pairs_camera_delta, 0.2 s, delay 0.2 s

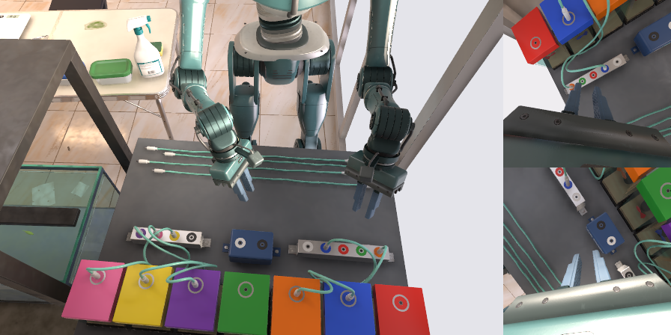R -14 58 815, 29 73 62, -45 68 -58, 22. L 250 93 759, -7 85 52, -67 -43 61, 22. Base. Camera 881, -1 -53 -85

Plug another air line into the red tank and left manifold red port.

R: position x=-105 y=-22 z=+35 rotation rx=+6.1 ry=-14.1 rz=+3.5 | L: position x=+21 y=-21 z=+53 rotation rx=+8.7 ry=+15.7 rz=+0.9 | base forward=+0 left=+0 turn_left=+0.0
